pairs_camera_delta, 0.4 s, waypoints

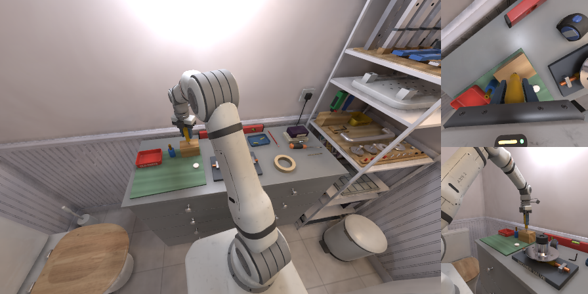R -180 -63 803, 1 71 71, 95 21 -22, 34. Base. Camera 664, 0 -71 -70

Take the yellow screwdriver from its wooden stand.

position x=+0 y=-2 z=-1 grip=-34 | base forward=+0 left=+0 turn_left=+0.0
